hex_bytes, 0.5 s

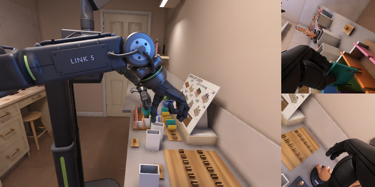R 82 175 341, 0 100 0, 97 0 22, 65, tips 13 1 105, 20 78 106, 5 78 105, -8 34 56, -18 33 50. L 57 373 852, 34 94 -9, -5 11 99, 0, tips 14 -33 104, 21 -44 106, 6 -45 105, -9 -36 47, -18 -35 43. Base. Camera 497, 1 30 95, 100 -4 0

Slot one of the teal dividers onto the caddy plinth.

80080080080080080031A80080080080080080080080080080080080080080080082D81489B800800800FFF800800800800800800800800800800800800800800800800800800
